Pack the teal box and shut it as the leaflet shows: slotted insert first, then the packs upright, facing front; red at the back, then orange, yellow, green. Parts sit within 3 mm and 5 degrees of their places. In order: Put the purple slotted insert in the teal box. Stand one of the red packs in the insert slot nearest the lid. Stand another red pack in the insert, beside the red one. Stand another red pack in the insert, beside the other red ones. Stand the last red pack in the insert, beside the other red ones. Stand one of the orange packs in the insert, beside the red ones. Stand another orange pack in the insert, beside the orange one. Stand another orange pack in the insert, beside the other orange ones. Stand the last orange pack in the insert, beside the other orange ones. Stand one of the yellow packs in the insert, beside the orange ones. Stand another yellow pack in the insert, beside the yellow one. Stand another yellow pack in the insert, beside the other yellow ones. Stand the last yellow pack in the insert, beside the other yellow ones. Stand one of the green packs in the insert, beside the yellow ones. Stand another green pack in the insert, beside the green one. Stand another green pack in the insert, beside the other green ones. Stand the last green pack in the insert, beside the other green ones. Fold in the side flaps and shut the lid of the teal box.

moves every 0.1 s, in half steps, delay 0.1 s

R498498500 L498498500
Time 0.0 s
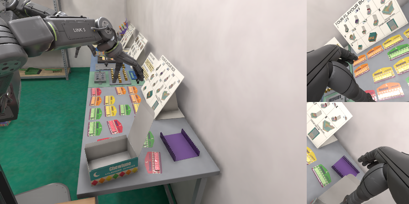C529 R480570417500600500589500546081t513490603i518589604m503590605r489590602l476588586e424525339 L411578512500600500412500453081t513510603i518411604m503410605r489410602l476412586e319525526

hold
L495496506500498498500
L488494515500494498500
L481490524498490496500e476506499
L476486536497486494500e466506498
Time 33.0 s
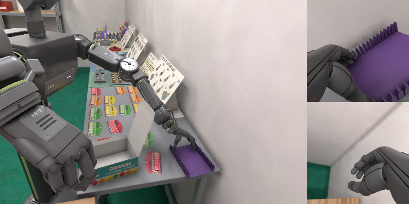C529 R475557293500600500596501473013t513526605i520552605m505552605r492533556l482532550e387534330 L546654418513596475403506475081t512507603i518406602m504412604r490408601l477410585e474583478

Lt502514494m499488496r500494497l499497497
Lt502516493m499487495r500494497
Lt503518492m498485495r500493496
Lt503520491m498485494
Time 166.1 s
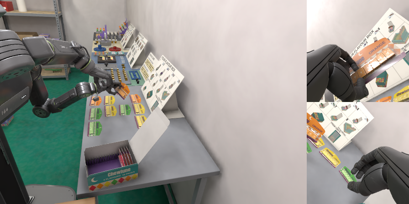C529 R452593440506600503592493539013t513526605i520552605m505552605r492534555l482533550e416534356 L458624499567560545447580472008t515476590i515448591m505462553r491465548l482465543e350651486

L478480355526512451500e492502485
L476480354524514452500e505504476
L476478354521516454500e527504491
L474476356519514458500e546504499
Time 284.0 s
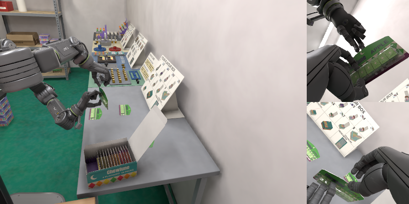C529 R449590446505600505588493547013t513527604i520552605m505552605r492534556l482533550e420542357 L446610451588500548499600500008t514476591i516449592m506462552r492465547l482465542e358630488

R501532492508492503500
R498524496
R498516498t500502500i500497500m500497500
R498510500t500504500i500495500m500495500
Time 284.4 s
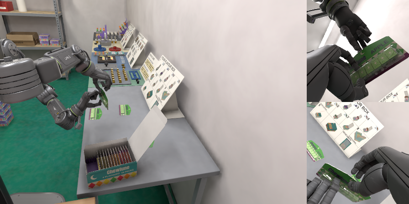C529 R449596445503599510586492551012t513527604i520552606m505551605r492534556l482533550e421548353 L446610451588500548499600500008t514476591i516448592m506462552r492465547l482465542e358630488

R498508500t500504500i500494500m500495500
Rt500504500i500494500m500494500
Rt500504500i500494500m500494500
Rt500504500
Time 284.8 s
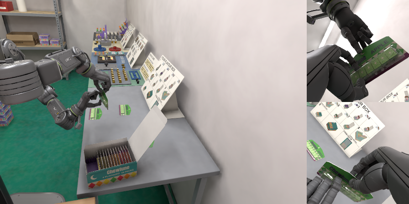C529 R449597445503599510586492551002t513531604i520546606m506545606r492534556l482533550e421548353 L446610451588500548499600500008t514476591i516448592m506462552r492465547l482465542e358630488

Rt500504500m500498499 Lt501495498i500507497r500499500
R496498496t500503498i499496498m499497498 L496498496t501498499i500502499
R497498492t501509497i499494498m499495497r500500498l501500499 L497498492t500501500i500499500r500501500e494508485
Rt501514494i498492497m499492496l501500498 L491498489r500501500e486512480
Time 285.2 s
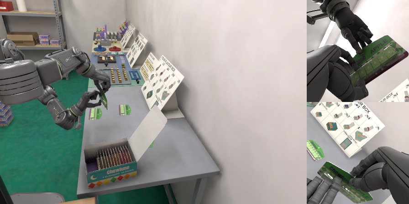C529 R449597445503599510586492551000t513532604i520543606m505543605r492534555l482533550e421548353 L446609451588500548499600500009t514477591i516447592m506462552r492464547l482465542e357630487

Rr500500497 L483498488t499502500i500498500e476516479
Rt501515494i498492496l500500498 L462500482t499503500i500498500e459520473
Ri498492497r500500498l500500498 L446506482t499506501i499493500m500500502r500500501l500501501e437522469
Rr500500498l500500498 L435518509t500504500m500501505r500501503l501502502e412516480
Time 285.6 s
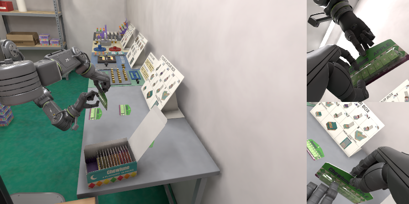C529 R450597444503599510586492551000t513533604i521542605m505542605r492534553l482533547e421548352 L442610448588501548499600500013t513479591i516445592m506462552r492465547l482465542e353633484

R496500496 L435534545500500498500i498495499r499499504l500501503e396506496
R498504484r500500498l500500498 L438552584m500500505r500501505l500501503e386494511
R498508466 L444562604500498502500m500500505l500501505e386484513
R499514436498502500500r499500498l500501498 L454558601492494519500r500500502e398480509
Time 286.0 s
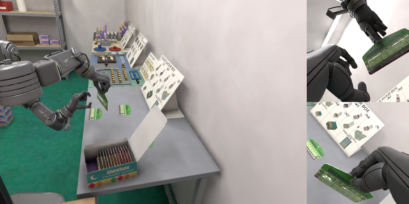C529 R449598443503599510586492551000t513533604i521541605m505542605r492534550l482533545e421549352 L431616458588500548500600500019t513483591i514439591m506463558r492466552l482467546e335634483

R499522405498504498500 L466546585484488538500m500500503r500500502
R499528383498508498500e487506398 L476534566476484554500
R499532369496510498500t502514494r500501499l500501499e480506393 L482526554471484561500r500500502l500500501
R501532365496512498500e472508392 L487522547467488565500
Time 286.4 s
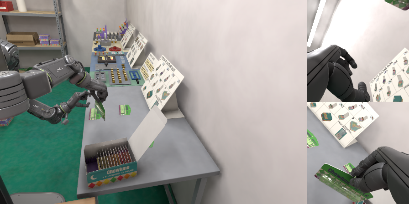C529 R450602426505599509587491548000t513533604i521541605m505542605r491534549l482534544e421550338 L425626473581526552476596489019t513483591i514439591m506463562r492466554l482467549e318630484

R501534365494512497500e464512389 L489520545463492564500
R503536366494514497500 L491520543463500562500
R505536368494514497500t502515494r500501499 L491522541463506562500e512482550
R510536376496512498500 L494524540463514562500e527468582
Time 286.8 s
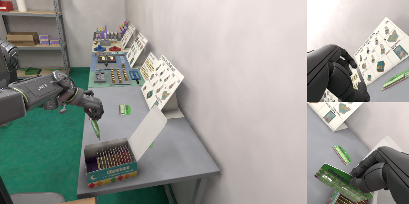C529 R451609399508599506591490540000t513533604i521541605m505542605r492535548l482535543e412553313 L423632483558570542439571466019t513483591i514439591m506463562r492466555l482467550e313628486

R515534389496510500500 L494526538463518562500e537454603
R517530417 L496530538465524562500
R520522450498504500500 L496532538467528563500e547416622
R515512476 L496536536471532559500e549404616
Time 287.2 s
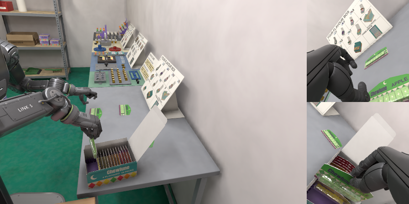C529 R454615383509600504593490536000t513533604i521541605m505542605r492535547l482535543e405556302 L421639489530594518413535465019t513483591i514439591m506463562r492466555l482467550e319617505

L496538532474530555500
L497536524479524544500
L498528514484518532500
L498516504
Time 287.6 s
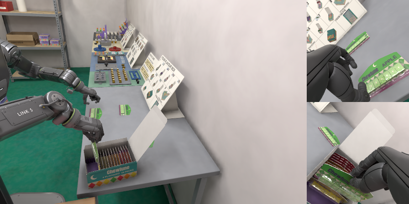C529 R455616382509600504593490536000t513533604i521541605m505542605r492535547l482535543e405557301 L420645493506600503403506477019t513483591i514439591m506463562r492466555l482467550e325606517

L498506500
hold
hold
hold
R496510502500504498500 L498512500
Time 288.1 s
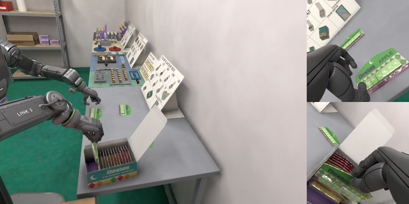C529 R455615382509600504593490536000t513533604i521541605m505542605r492535547l482535543e405557301 L420647493501600500402500479019t513483591i514439591m506463562r492466555l482467550e327603519

R496518502502508496500 L498524500
R496522502503510494500 L498534500
R496522502503508494500 L496538500
R496530502 L496538500500500502500
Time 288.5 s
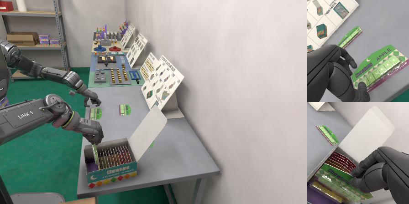C529 R455618382512599504594488531000t513533604i521541605m505542605r492535547l482535543e405559302 L420651493500600500402500479019t513483591i514439591m506463562r492466555l482467550e327605518

R498540500 L498534500
R498544500 L498528500
R500544500e507518509 L498522500
R498536500e505518509 L498514500
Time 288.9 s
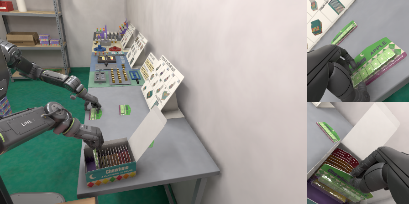C529 R455626382512599504594487530000t513533604i521541605m505542605r492535547l482535543e406563303 L420657494500600500402499479019t513483591i514439591m506463562r492466555l482467550e327608516

R498526500e504510504 L498510500
Rt503515494r500501500e502506502
R498506498 Li500500501
Lt501499500
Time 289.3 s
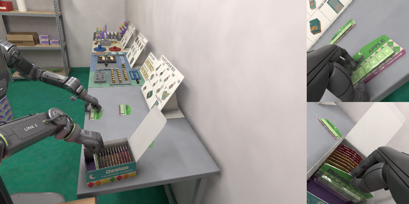C529 R455630382512599505594487530000t513533604i521541605m505542605r492536547l482535543e407566304 L420659494500600500402500479019t513483591i514439591m506463562r492466555l482467550e326608516

Ri497492496
hold
Lt501497500i500502501
R496504504500504498500 Lt500495500i500504501
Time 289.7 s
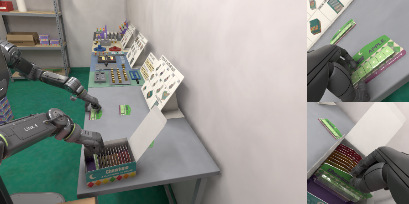C529 R455630382513599505594487530000t513533604i521541605m505542605r492536547l482535543e407566304 L420659494500600500402500479018t514482590i514439591m506463562r492466555l482467550e326608516

R493510505500506498500
R495516506 Lt500497500i500504501
R496522502 Li500504501
R498526500498502500500 Lt500503500i501504501
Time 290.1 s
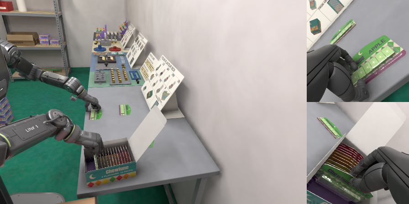C529 R454633383513599504595486528000t513533604i521541605m505542605r492536547l482535543e408568305 L420659494500600500402500479011t514478591i514444591m506463562r492466555l482467550e326609516

R498526500 Li501504501
R500518500 Li501504501
Lt500499500i499500500
Lt500496499i500502499m500500499r500500499l501500499
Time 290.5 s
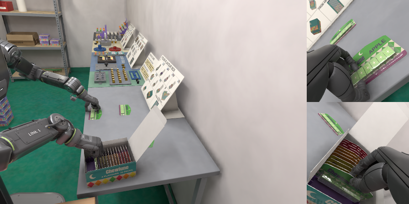C529 R454637383513599503595486527000t513533604i521541605m505542605r492536547l482535543e408570306 L420659494500600500402500479012t514480590i516449591m506463562r492466555l482467550e326609516

Lt500492498i500504498m500500497r500500497l501500498
Lt501492497i501506497
Rt502512496i497494498m500494497 Lt501494498m500500497l501500498
R498500500t501504499i499498499m500498499 Lt501493498i502509497m500500497r500500498l501500498
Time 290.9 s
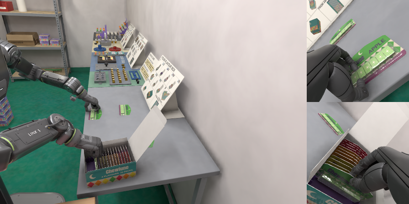C529 R454637383514599503595486527000t513533604i521541605m505542605r492536547l482535543e408570306 L420659494500600500402500479009t514477590i515448591m506463559r492466553l483467548e326609516

R498502500t500499500i500500499m500501500 L498498500r500500498
Rt500499500i501501500 L498482498m500500497r500500498l500500498
Rt500498500i500502500m500502500 L500462498500500498500
R498492498t500498500i500503500m500503500 L503428494505494489500t500493497m500500498r500500498l500500498
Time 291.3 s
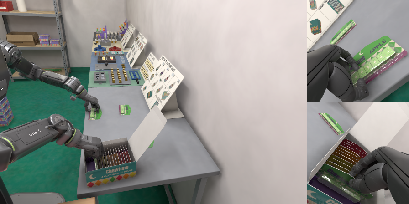C529 R454637383513599503595486527000t513531604i521543605m506544606r492536547l482535543e408570306 L420657494500600500402500479008t515476591i516448592m506463556r492466551l483467546e326608516

R498482500t500495500i501508500m499507500r500499501l500499501 L505404489508488479500m500500498r499500498
R497466506t500494500i500510500m500509500r500500503l500500502 L513400477516480466500
R496452516t500496500m500507500r500498505l500499503 L522408468521474454500
R495432546500498500500t500499500i499504500r500499503l501499505e523458529 L533422459524470446500m500499499r500499499l500499499
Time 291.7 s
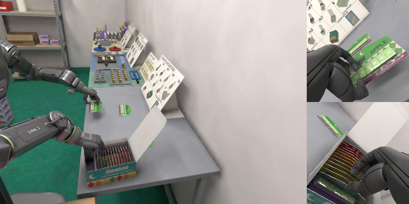C529 R454633384514599503595486527013t513525604i521551605m505552605r492536549l482535544e408569306 L422642492514599507405516472008t514476591i516448592m506463554r492466549l483467544e325608516

R491414576500494502500i499501500r500498503 L540434452527470443500
R490404604500490504500r500499503l500499503 L544444449531474441500e523598382
R489404617500488504500t500501500i499499500m500498500r500500503l500499502 L545450445533478441500e515598353
R486408627500486504500t500505499m500497499 L545454443535482442500e512578358
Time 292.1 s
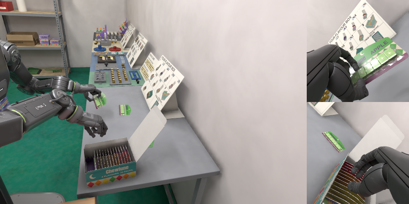C529 R453618398512599504594487531016t513525604i520553605m505554606r492533554l482533549e413561314 L430630484543586528423551463009t514476591i516448592m506462553r492465548l482466543e329624501

R485412629500486504500t500501500m500499500 L543456438537486440500r500499499l500499499e517552389
R485416633499486506500t500504499i500499500m500498499 L544458434537494438500e523532424
R487418635497486506500t500499500m500501500 L542462430537500438500e532520449
R485422633500486504500 L539462426535506440500e540514470
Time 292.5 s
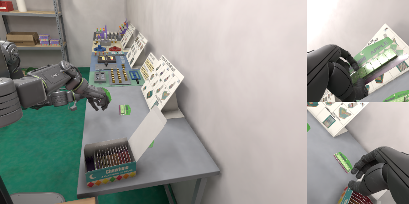C529 R451601425508600503591492540010t513529604i520552605m505551605r492534555l482532550e421550338 L441620473569552551454585475008t514476591i516448592m506462553r492465547l482465543e333636478

R486428623500488502500t500498501e499460613 L533462419533512439500e550508486
R487444597e492458592 L524464412529514441500e555504494
R490460569502496500500e490468567 L514466411526516447500
R494478536e492478535 L505472422519514458500
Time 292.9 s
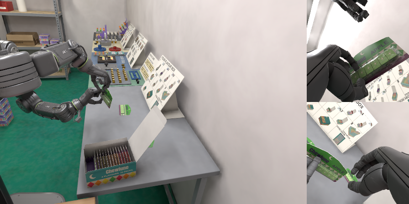C529 R449590444506600503589494545013t513527605i520552605m505553605r492534555l482532550e420542356 L446613459584515552486599494008t514476591i516449592m506462553r492465547l482465543e342637476

R499490512e497492512 L497478439514512469500
Re500500502 L496488463
L496494481
hold
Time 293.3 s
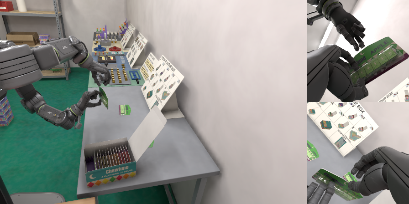C529 R449589446506600503589493545013t513527605i520552605m505553605r492534555l482532550e419541358 L446610451587501549499600500008t514476591i516448592m506462553r492465547l482465543e346637475

hold
L498498500
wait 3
R498498498
Lt502493497i500509495r500499500
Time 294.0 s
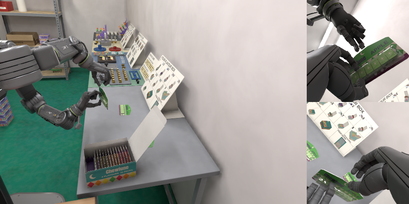C529 R449589446506600504589493545013t513527605i520552605m505553605r492534555l482532550e419541358 L446609451588501548499600500009t514476591i516448592m506462553r492465547l482465543e346637475

hold
hold
R501510494504494504500
R505522493507488507500
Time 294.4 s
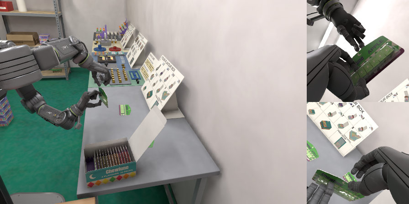C529 R449589446506600504589493545013t513527605i520552605m505553605r492534555l482532550e419541357 L446609451588501548499600500009t516476591i515448592m506462553r492464547l482465543e346637475

R505532493507488507500
R503532494506492505500
R498524496
R496516500t500504500i500498500m500498500
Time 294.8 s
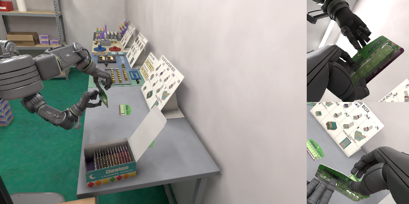C529 R450595445501600508586495551013t513527605i520552605m505553605r492534555l482532550e421546354 L446609451588501548499600500009t516476591i515448592m506462553r492464547l482465543e346637475

R496510500t500506500i500496500m500495500
R496508500t500506500
Rt500506500i500496500m500495500
Rt500505500i500496500m500495500
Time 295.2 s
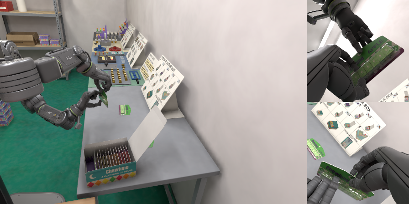C529 R449597445501600508586495551002t513533605i520548605m505548605r492534555l482532550e421547354 L446609451588501548499600500009t516476591i515448592m506462553r492464547l482465543e346637475

Ri500496500m500495500
R498498498t500501499i500495500m500499500 Lt499495497i501507496
R498498496t500508497i499499499m500498498 L496498496t500498499i501502499
R499498494t501514495i499497498m499496497r500500498l500501498 L497498492t500501500i500499500
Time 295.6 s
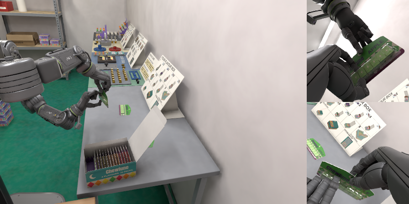C529 R449597445501600508586495551000t513533605i520544606m506545606r492534555l482532550e421547354 L446609451588501548499600500009t515476591i515448592m506462553r492464547l482465543e346637475

Rt502518493i498495497m499493496l501500498 L491498489t500502500i500499500
Rt502516494r500500498l501500498 L483498488t500503500i500499500
Ri498493497r500500498l501500498 L464500482t500503500i500498500
R496500496t502514494r500500498 L444504480t499505500i499493500m500501502r500500501l500500501
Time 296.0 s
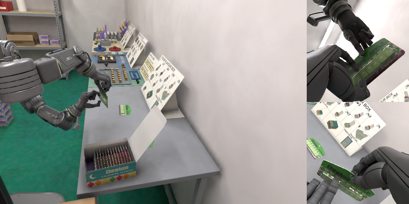C529 R450597444501600508586495551000t513537604i520546605m505546605r492534553l483533548e421547353 L444609449588501548499600500012t516479591i515446592m506462553r492464547l482465543e346637474

R496502481r500500498l500500498 L431512490500504504500t499503500m500501505r500500503l500501502
R496508463 L429524506496508514500r500502505l500502505
R495514435500502498500r500500498l500500498 L449538508493518529500t499500500m500500505r500501503
R492522407500506498500e495504419 L475544505489528545500m500500505r500502503
